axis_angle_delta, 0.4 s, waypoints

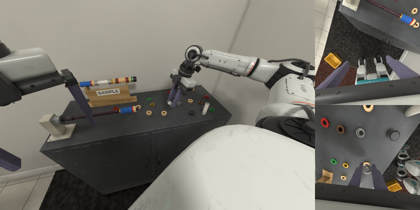R 405 -435 82, 17 21 -96, -95 31 -10, 29. L 373 4 249, 0 0 -100, 0 -100 0, 128. Head -44 40. Camera 131 -59 455, 54 -53 -65, -70 -72 0

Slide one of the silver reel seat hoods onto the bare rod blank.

right position: 5.6 11.3 0.0; rotation: 0.93 -0.27 -0.24 34.8; gripper: 0.0
left rotation: -0.29 0.21 0.93 0.1
head: 0.1 0.0
